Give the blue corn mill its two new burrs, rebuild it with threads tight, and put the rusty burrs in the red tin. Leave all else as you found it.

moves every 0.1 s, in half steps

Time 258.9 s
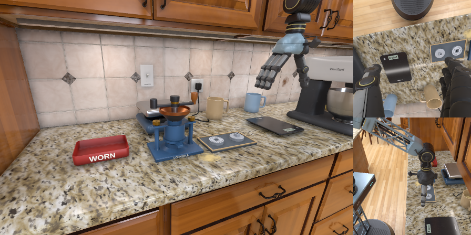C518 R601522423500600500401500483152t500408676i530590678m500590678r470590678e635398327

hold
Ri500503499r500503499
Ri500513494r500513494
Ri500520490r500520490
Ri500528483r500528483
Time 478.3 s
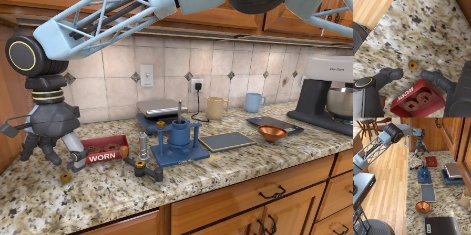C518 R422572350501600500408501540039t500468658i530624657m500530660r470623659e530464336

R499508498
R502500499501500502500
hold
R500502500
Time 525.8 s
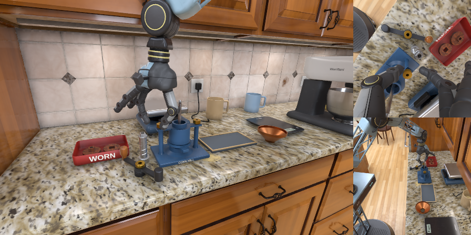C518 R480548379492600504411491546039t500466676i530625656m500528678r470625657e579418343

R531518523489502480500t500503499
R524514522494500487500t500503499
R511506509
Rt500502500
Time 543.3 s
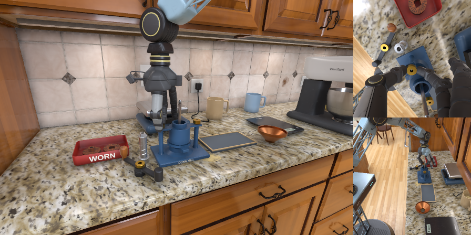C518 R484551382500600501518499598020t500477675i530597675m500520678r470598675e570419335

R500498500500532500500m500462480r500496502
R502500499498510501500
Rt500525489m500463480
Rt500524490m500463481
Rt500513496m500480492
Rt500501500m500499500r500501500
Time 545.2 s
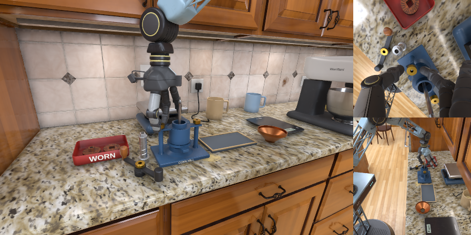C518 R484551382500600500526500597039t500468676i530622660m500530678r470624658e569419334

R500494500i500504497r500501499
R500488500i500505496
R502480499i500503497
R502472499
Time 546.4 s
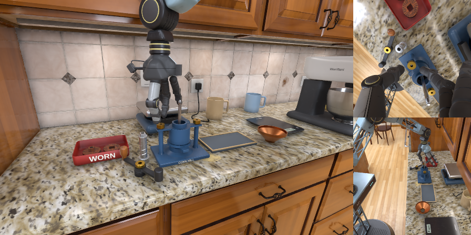C518 R484543382500600500525500597038t500468676i530623659m500530678r470625657e572417332

R489488493502482499500
R482496489502478499500
R477504487502472499500
R476510485502468499500
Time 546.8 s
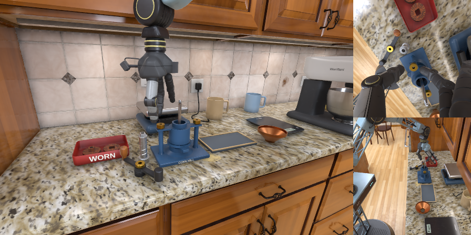C518 R480542381500600501509499600038t500468676i530623659m500530678r470625657e571417332

R477514487503466501500
R477516489503466501500
R479516488503466501500
R479518488504468501500
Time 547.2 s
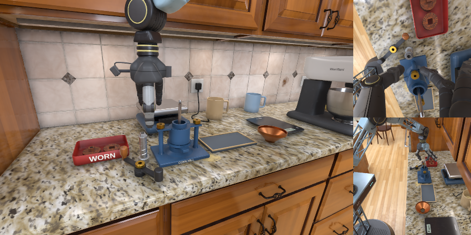C518 R476545378500600503484497599038t500468676i530623659m500530678r470625657e568420334

R479518488503472501500
R482516489503474501500
R485514492502480499500
R489512491500486500500
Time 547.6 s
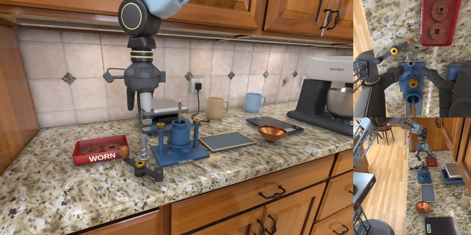C518 R472548376499600505466495594038t500468676i530623659m500530678r470625657e566422335

hold
R500502500501498502500
hold
hold
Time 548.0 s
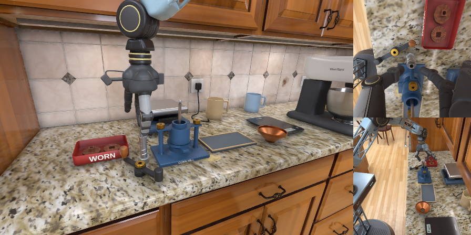C518 R471549375498600505463495593038t500468676i530623659m500530678r470625657e566422335

R500514500
R500530500
R500546500
R500550500
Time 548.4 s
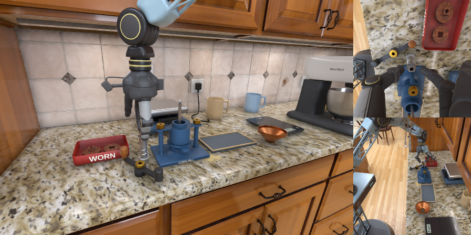C518 R471553375498600505463495593038t500468676i530623659m500530678r470625657e564424336

R502540499
R502526499
hold
R501504502
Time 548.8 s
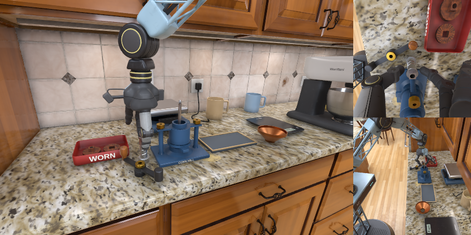C518 R471561375498600505463495593038t500468676i530623659m500530678r470625657e561427338

hold
hold
Rt500502500i500502498m500498500
Rt500505500m500494500
Rt500508500m500491500
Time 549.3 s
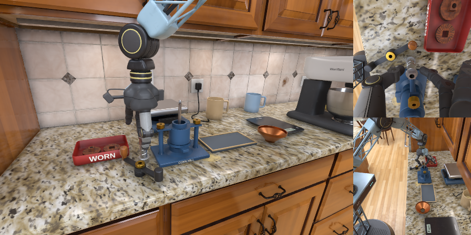C518 R471561375498600505463495593035t500470676i530622659m500528678r470625657e561427338

Rt500511500m500489500
Rt500504499m500493498r500499501
Rt500514495i500499500m500479491r500494505
Rt500523490i500496503m500465482r500493506
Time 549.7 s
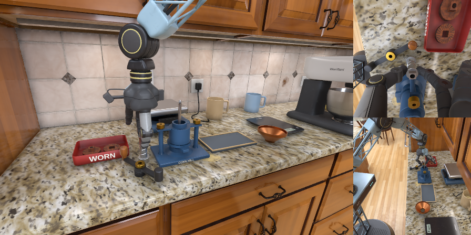C518 R471561375498600505463495593018t500477675i530621661m500519677r470623658e561427338

Rt500530486i500493505m500459477r500492506
Rt500530485i500494504m500458475r500492506
R502492499t500530485i500496502m500457475r500492506
R502482499i500499500r500492505
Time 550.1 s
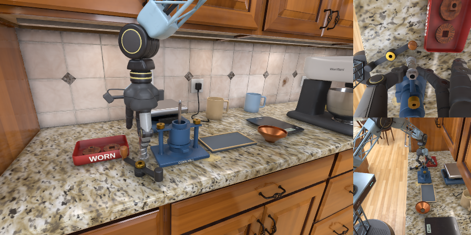C518 R471561375498600505463495593015t500479675i530607671m500518676r470613666e562427338

R500468500i500502499r500492505
R500456500r500492505
R500436500i500504497r500492505
R502418499499498498500r500492505e528472489
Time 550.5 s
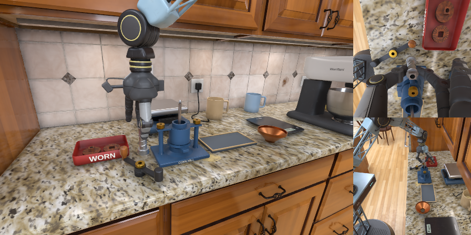C518 R471552375498600505463495593015t500479675i530607671m500518677r470604672e565423336

R504404501i500501499r500493504e532470487
R508398504500496500500e535468484
R512396504500496500500e536468482
R517394507500496500500
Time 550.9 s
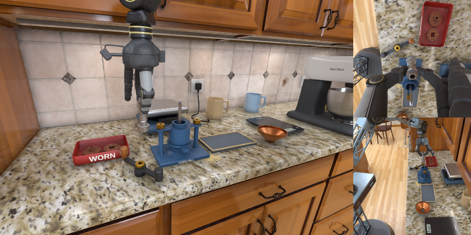C518 R472531376498600505460495592015t500479675i530603673m500518677r470597676e572416332

R523398511499496498500
R532402515499496498500
R542414520499496498500
R552428523
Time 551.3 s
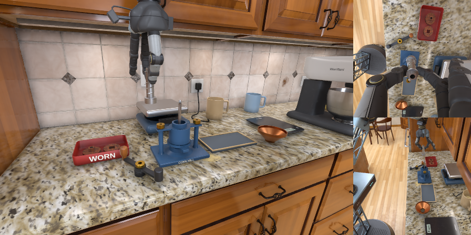C518 R479511379498600505458495590015t500479675i530603673m500518677r470597676e581410328

R559452527500498500500
R564474529500496500500
R567496530
R563512530
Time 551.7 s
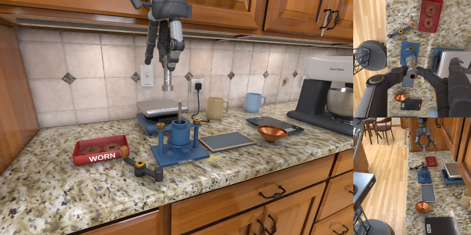C518 R492504385497600505456494590015t500479675i530603673m500518677r470597676e590405326

R549520522
R535516516499498498500
R517508507
R508504504
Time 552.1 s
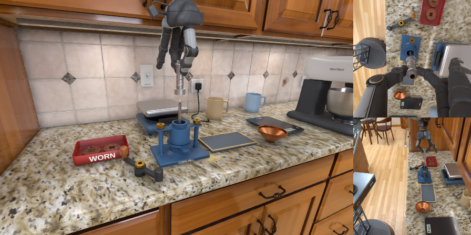C518 R499508388498600504455495589015t500479675i530603673m500518677r470597676e594403326

hold
hold
R500502500500502500500
R499508498500506500500
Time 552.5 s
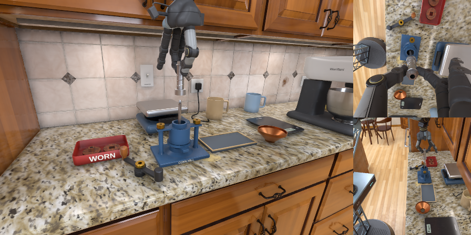C518 R500508388498600505455495589015t500479675i530603673m500518677r470597676e594403326

R499512498500508500500
R501514497500508500500
R502522499501506502500
R502536499501504502500
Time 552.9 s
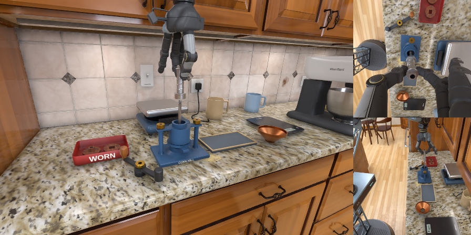C518 R499512388498600505460495592015t500479675i530603673m500518677r470597676e593404326

R500556500500502500500
R500572500
R500580500
R500576500
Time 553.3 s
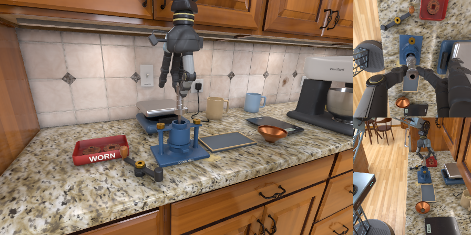C518 R500526388499600504461495592015t500479675i530603673m500518677r470597676e589407330

R502566499
R502552499
R502538499
R500528500
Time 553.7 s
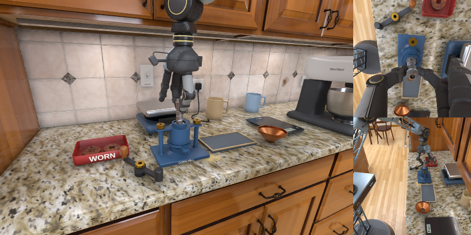C518 R500538388498600505461495592015t500479675i530603673m500518677r470597676e586410333

R500522500
R500516500
R502512499
R502510499
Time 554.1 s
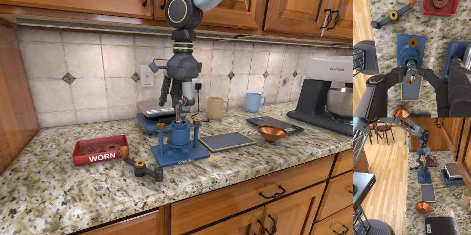C518 R500542388498600505461495592015t500479675i530603673m500518677r470597676e585411335

hold
hold
hold
Rt500523490i500504498m500466484
R500500500t500508497i500501499m500488496
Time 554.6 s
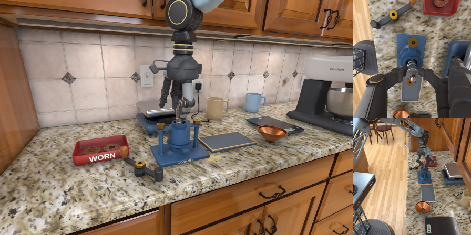C518 R500543388498600505461495592015t500479675i530603673m500518677r470597676e585411335

Rt500499500i500501500m500499500
Ri500499501m500500499
Rt500499500i500496503
Ri500496502m500500499
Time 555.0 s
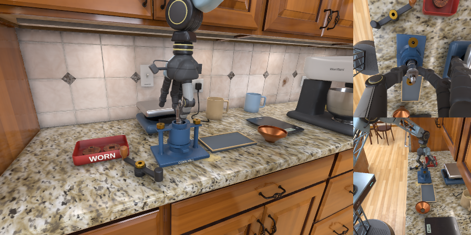C518 R500543388498600505461495592020t500477675i530604673m500520677r470597676e585411335

Rt500497500i500502499m500503500r500503498
Rt500492500i500509494m500508500r500511494
Rt500488500i500517489m500511501r500517490
Rt500492501i500519486m500508501r500519487
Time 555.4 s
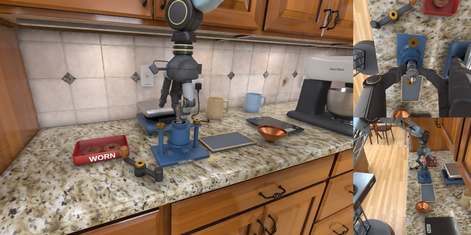C518 R500543388498600505461495592033t500471675i530605672m500527677r470607671e585411335

Rt500496501i500515489m500504501r500513490
Ri500508494r500511491
Ri500505496
Ri500505495r500505496
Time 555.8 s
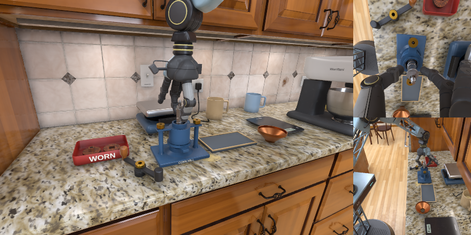C518 R500543388498600505461495592041t500467676i530618663m500531678r470621660e585411335

Ri500505495
R500494500
R500488500i500503497r500501499
R502478499i500503497
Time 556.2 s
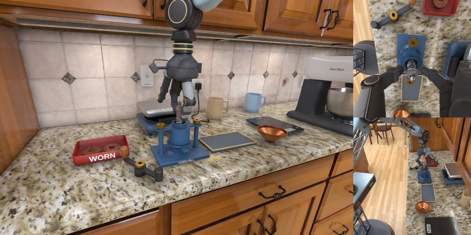C518 R499542388498600505461495592041t500467676i530618663m500531678r470624657e585411335

R502466499i500503497
R500450500i500504497
R500440500
R500442500
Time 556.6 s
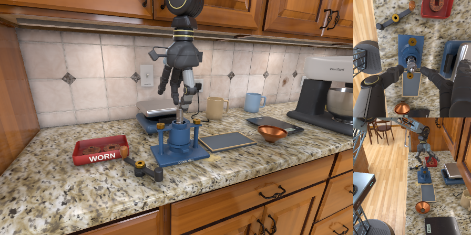C518 R500532388498600505461495592041t500467676i530618663m500531678r470625657e588408331

R500452500i500505496
R500472500i500505496
hold
hold
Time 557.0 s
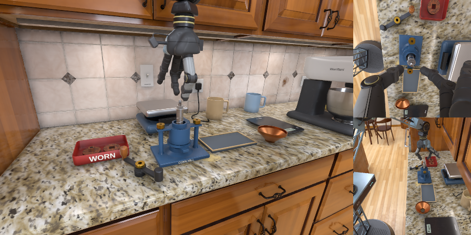C518 R500526388498600505461495592041t500467676i530623658m500531678r470625657e590406330

Ri500502498
R502500499t500498500m500502500
R511504501t500495500m500505500
R521506506t500491500m500509500
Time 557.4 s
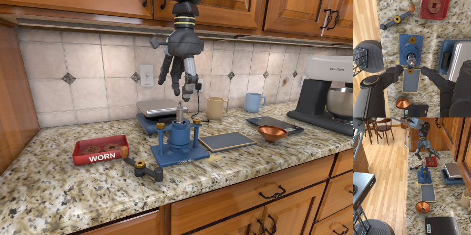C518 R501526388498600505461495592046t500464676i530623659m500534678r470625657e590406330

R530510509t500489500i500503497m500511500
R540514512t500488500m500511500
R551518515t500488500m500511500
R561520518500502500500t500488500m500512500
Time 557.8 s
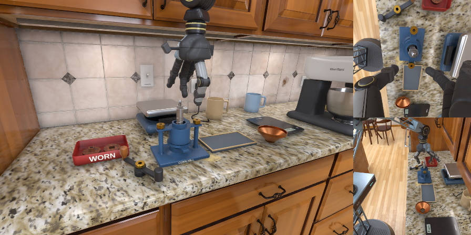C518 R510529391498600505461495592072t500452676i530622659m500547678r470625657e593405329

R568522520t500487500m500512500
R570524521t500487500m500512500e534492506
R573526522t500487500m500512500
R575526522t500488500m500512500
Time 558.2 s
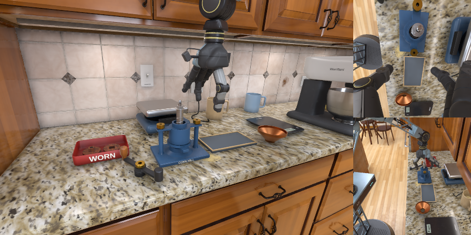C518 R523534395498600505462495592097t500439676i530622659m500559678r470625657e600403330

R572526520497500499500t500488500m500512500
R572526520t500488500m500510500
R575526522
R575524522
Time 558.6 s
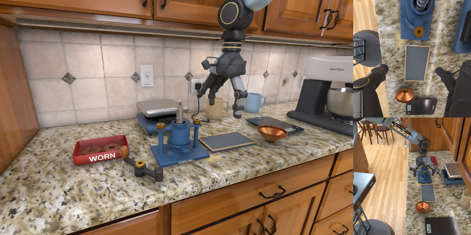C518 R540540400498600504462496592124t500426676i530622659m500572679r470625657e605402331

R573524522t500498499
R573526522
R573526522499502498500
R574526520
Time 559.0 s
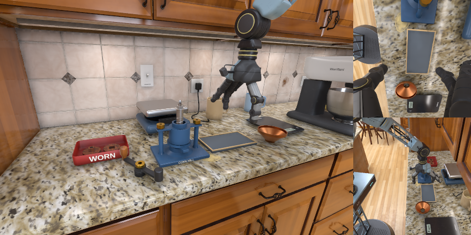C518 R555546404499600503462496592125t500425676i530622659m500573678r470625657e610402332

R572526520
R573526522
R573524522
R573526522
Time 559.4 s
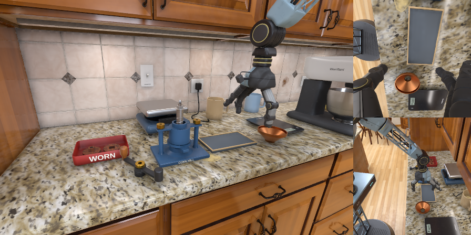C518 R570551409499600503462497593125t500424676i530622659m500573678r470625657e615402335

R574526520
R574526520
R570524521499502498500
R565524518
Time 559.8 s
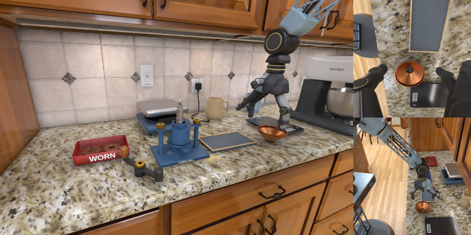C518 R585557413499600503463497593125t500424676i530622659m500573678r470625657e620403339

R554520518
R547516514500500500500
R537512509
R527510506
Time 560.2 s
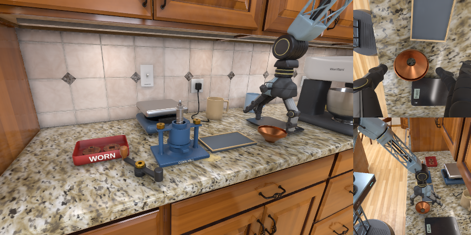C518 R595560416499600502463497593125t500424676i530622659m500573678r470625657e624405342

R514504504
hold
hold
hold
R502512499
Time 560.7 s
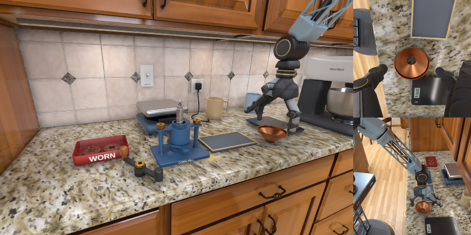C518 R596560416499600503463497593125t500424676i530622659m500573678r470625657e624405342

R502522499
R501530502
R499530503
R500526500
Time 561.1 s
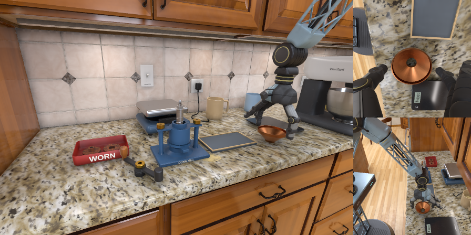C518 R596567417499600502463498593125t500424676i530622659m500573678r470625657e623407346

R499520498
hold
hold
hold
Rt500505500i500502498m500498499
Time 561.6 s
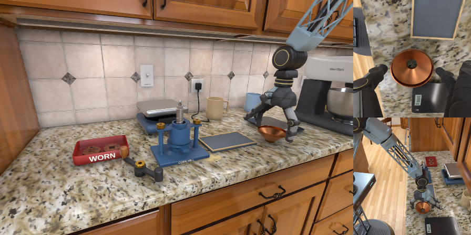C518 R596568416499600502463497593125t500424676i530622659m500573678r470625657e623408348

Rt500508500m500494499
Rt500511500m500491500
Rt500510500m500490500
Rm500494500
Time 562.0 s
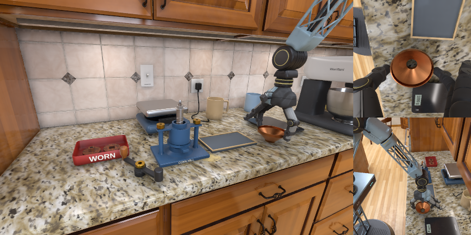C518 R596568416499600502463497593106t500434676i530621660m500564678r470625657e623408348

Rt500503500m500495500
Rt500496501m500495501r500499501
Rt500501502i500499500m500487501r500494505
Rt500507501i500496504m500481500r500493506
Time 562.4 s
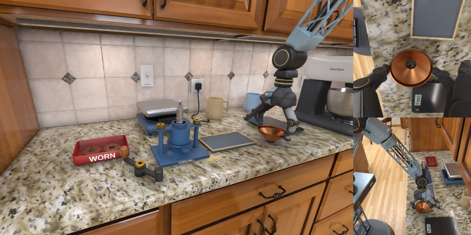C518 R596568416499600502463497593104t500432676i530619662m500560678r470622659e623408348

Rt500511501i500493506r500492506
R500498500t500516500i500493505m500481499r500492506
R500490500i500493505r500492506
R500478500i500494504r500492505
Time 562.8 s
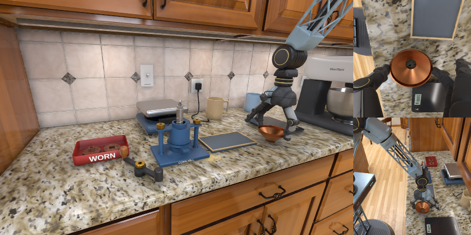C518 R596567416499600502463498593102t500434676i530611668m500559678r470612667e623408347

R500464500t500513500i500493504m500480499r500492505
R496446499i500494504r500492505
R489432497i500494503r500492505
R474420492i500495503r500492505
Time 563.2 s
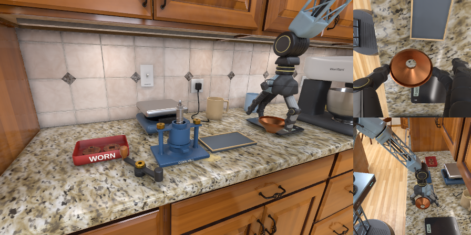C518 R594555416499600503463497593102t500434676i530603673m500559678r470603672e624404340

R457418485t500514500r500492504
R439422482i500496502
R428428480
R421436478t500513501r500498501
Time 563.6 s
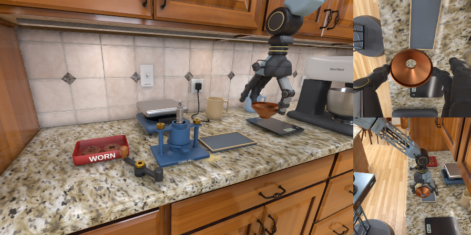C518 R581539412499600503463497593102t500434676i530599675m500560678r470596676e622399329

R416444475
R411450475i500498501
R411454473
R411456473
